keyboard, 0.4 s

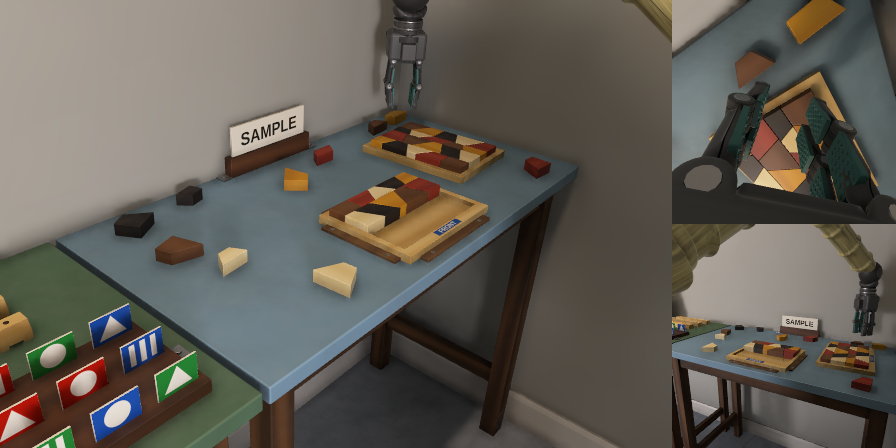R 165 438 1396, 0 100 0, 100 0 5, 40. Camera 530, 2 48 88, 100 -4 0

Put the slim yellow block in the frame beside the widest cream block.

> a3 f19 w67 e28
